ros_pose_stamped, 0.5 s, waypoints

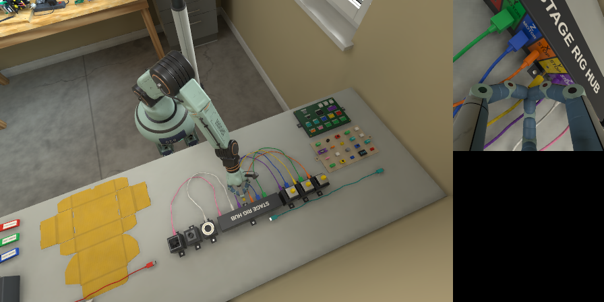R 514 213 41, 57 3 -82, 31 -93 18, 0, tips 0 -9 133, 5 3 131, -7 6 134. Base. Camera 742 89 1019, -42 13 -90, 38 92 -4
pose: {position: {x: 0.5145, y: 0.2128, z: 0.0407}, orientation: {x: 0.937, y: 0.177, z: 0.297, w: 0.041}}
gripper: {position: 0.0000}
thumb: {thumb_x: 0.0000, thumb_y: -0.0085, thumb_z: 0.1333}
index: {index_x: 0.0053, index_y: 0.0031, index_z: 0.1309}
middle: {middle_x: -0.0071, middle_y: 0.0062, middle_z: 0.1341}
base: {forward: 0.0000, left: 0.0000, turn_left: 0.000}

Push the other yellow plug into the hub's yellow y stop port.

pose: {position: {x: 0.5236, y: 0.2133, z: 0.0348}, orientation: {x: 0.932, y: 0.185, z: 0.310, w: 0.041}}
gripper: {position: 0.0010}
thumb: {thumb_x: 0.0000, thumb_y: 0.0046, thumb_z: 0.1223}
index: {index_x: -0.0077, index_y: -0.0049, index_z: 0.1189}
middle: {middle_x: 0.0099, middle_y: -0.0057, middle_z: 0.1171}
